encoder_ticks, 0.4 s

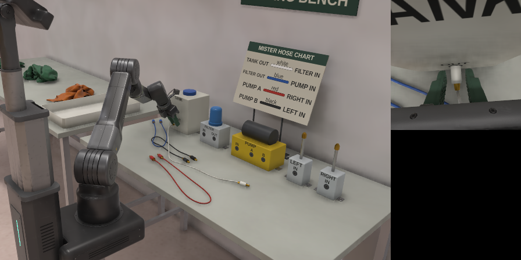R joints -40 62 52 -27 45 56, 730 395 52, 51 0 -86, 1 -100 0, 28. Torso joints 399. Base. Camera -521 -1098 774, 64 68 -36, 74 -67 3
1591,2750,2637,1735,2562,2682,28,399,0,0,2048

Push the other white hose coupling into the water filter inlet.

1585,2718,2673,1731,2563,2694,28,399,0,0,2048
